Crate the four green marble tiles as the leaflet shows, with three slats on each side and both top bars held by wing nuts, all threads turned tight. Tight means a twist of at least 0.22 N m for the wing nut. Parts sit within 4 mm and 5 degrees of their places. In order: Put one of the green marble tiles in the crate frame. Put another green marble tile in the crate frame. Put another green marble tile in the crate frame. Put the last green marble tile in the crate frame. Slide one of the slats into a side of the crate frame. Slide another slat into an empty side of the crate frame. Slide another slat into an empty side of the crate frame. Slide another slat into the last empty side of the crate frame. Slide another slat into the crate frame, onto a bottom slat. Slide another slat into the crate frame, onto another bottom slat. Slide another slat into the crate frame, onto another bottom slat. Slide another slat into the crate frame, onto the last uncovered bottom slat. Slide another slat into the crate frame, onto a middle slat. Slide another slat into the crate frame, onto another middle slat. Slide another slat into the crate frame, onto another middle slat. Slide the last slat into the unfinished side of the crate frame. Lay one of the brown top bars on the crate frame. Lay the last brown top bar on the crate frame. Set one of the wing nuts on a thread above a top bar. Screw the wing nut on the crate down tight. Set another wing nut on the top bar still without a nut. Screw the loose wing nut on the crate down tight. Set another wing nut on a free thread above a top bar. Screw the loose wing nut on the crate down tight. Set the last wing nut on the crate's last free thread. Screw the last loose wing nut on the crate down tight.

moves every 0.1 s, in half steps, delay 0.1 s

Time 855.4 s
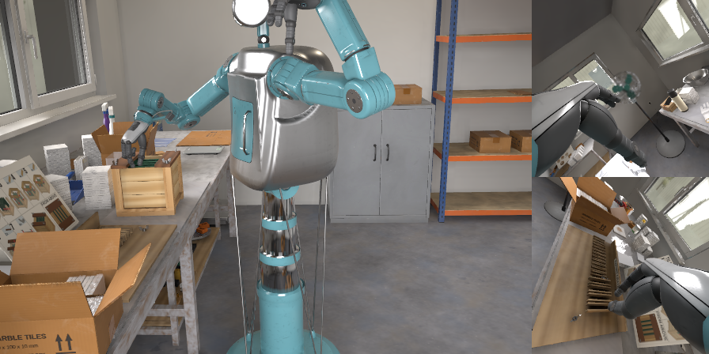C516 R390607662500600500433500426005t515533625i515561626m506544574e420582748 L511505520475586455528551581096t515512623i521394624m504394625e560540547

R503544503501558502500
R505544503501558502500
R504544501500558500500
R504544501500558500500
R505544503500558500500
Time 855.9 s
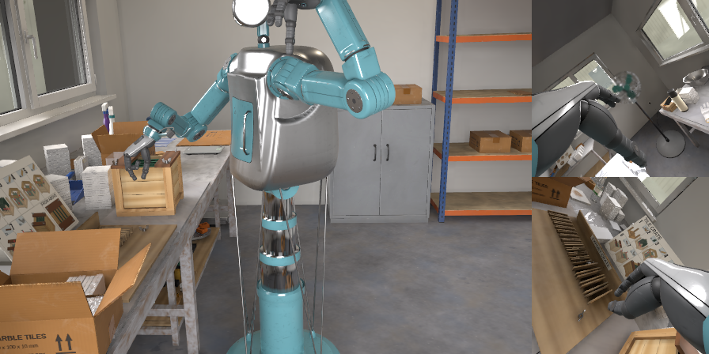C516 R391619662500600500405500470005t515533625i515561626m506544574e426593739 L511505520475586455528551581096t515512623i521394624m504394625e560540547

R505544503501558502500
R502544501501558502500
R502546501502558499500
R503546503502558499500e522522451
R505544503500558500500e522518451
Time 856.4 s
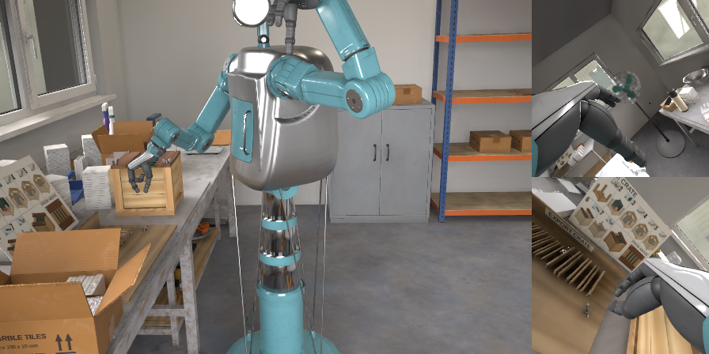C516 R392631663500600500403500522005t515533625i515561626m506544574e434600727 L511505520475586455528551581096t515512623i521394624m504394625e560540547

R504544501500558500500e524516448
R504544501500558500500e525512446
R502544501501558502500
R502542501501556502500
R502542501500554500500
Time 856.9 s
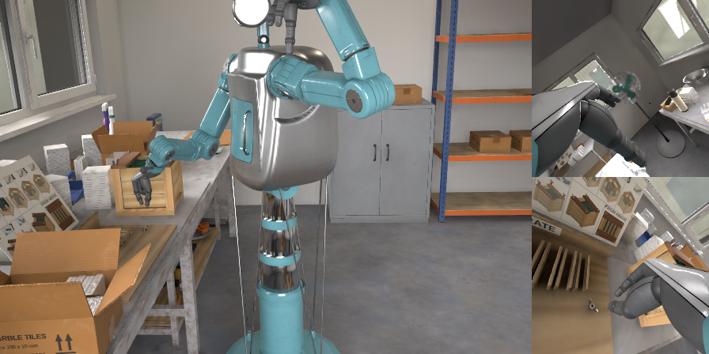C516 R392642664500600500427500568005t515533625i515561626m506544574e440603713 L511505520475586455528551581096t515512623i521394624m504394625e560540547

R502540501500548500500
R502540501500538500500
R500540500500524500500
R500538500500510500500
R500522500
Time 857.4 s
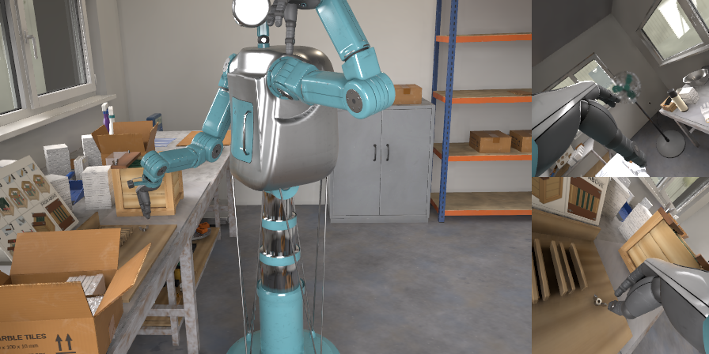C516 R393653664500600500450500586005t515533625i515561626m506544574e443603704 L511505520475586455528551581096t515512623i521394624m504394625e560540547

R500508500
R500500500
R500500500500500500500
hold
R500512500
R498530501500502500500
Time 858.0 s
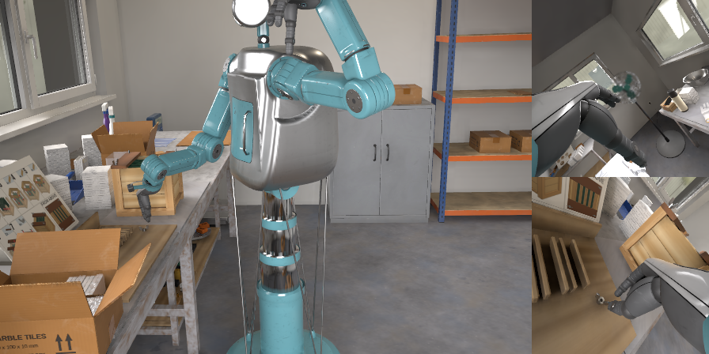C516 R393655664500600500450500586005t515533625i515561626m506544574e444603704 L511505520475586455528551581096t515512623i521394624m504394625e560540547

R501538502
R500532500
R500520500
R500510500t500502500i500499500
R500504500t500506500i501495500
